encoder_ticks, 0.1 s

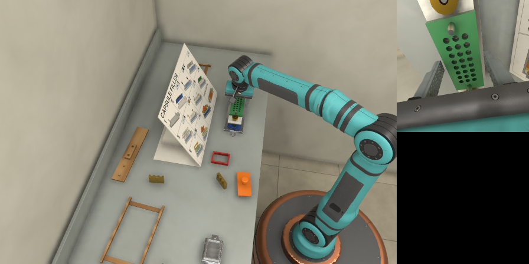R joints 52 -6 111 -8 69 54, 374 -450 70, -4 -17 -98, 97 -24 0, 66. Base. Camera 614 620 1185, -4 -64 -77, -100 6 1
2640,1975,3310,1953,2836,2668,66,0,0,2048

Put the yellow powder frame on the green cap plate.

2652,1990,3262,1959,2869,2650,66,0,0,2048
